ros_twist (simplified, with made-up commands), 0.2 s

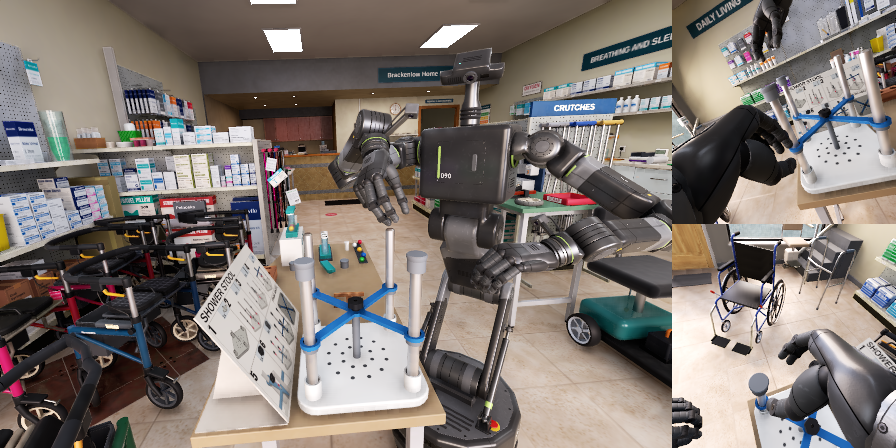R 588 69 413, -9 48 -88, 99 9 -5, 57, tips 13 11 124, 24 82 125, 7 82 125, -10 40 66, -22 39 59. L 459 201 248, 27 -54 -80, -71 45 -54, 13, tips 15 -33 124, 21 -60 125, 4 -60 125, -12 -61 121, -28 -63 110. Base. Camera 1100 361 552, -72 -64 -26, -66 75 -4

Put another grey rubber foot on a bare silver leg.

right_twist: {linear: {x: -0.145, y: -0.148, z: 0.038}, angular: {x: 0.11, y: 0.09, z: 0.64}}
right_gripper: {position: 0.057}
right_thumb: {thumb_x: 0.000, thumb_y: 0.000, thumb_z: 0.000}
right_index: {index_x: 0.000, index_y: 0.000, index_z: 0.000}
right_middle: {middle_x: 0.000, middle_y: 0.000, middle_z: 0.000}
right_ring: {ring_x: 0.000, ring_y: 0.000, ring_z: 0.000}
right_little: {little_x: 0.000, little_y: 0.000, little_z: 0.000}
left_twist: {linear: {x: 0.002, y: 0.000, z: -0.001}, angular: {x: 0.00, y: 0.00, z: 0.00}}
left_gripper: {position: 0.013}
left_thumb: {thumb_x: 0.000, thumb_y: 0.000, thumb_z: 0.000}
left_index: {index_x: 0.000, index_y: 0.000, index_z: 0.000}
left_middle: {middle_x: 0.000, middle_y: 0.000, middle_z: 0.000}
left_ring: {ring_x: 0.000, ring_y: 0.000, ring_z: 0.000}
left_little: {little_x: 0.000, little_y: 0.000, little_z: 0.000}
cmd_vel: {linear: {x: 0.000, y: 0.000}, angular: {z: 0.00}}
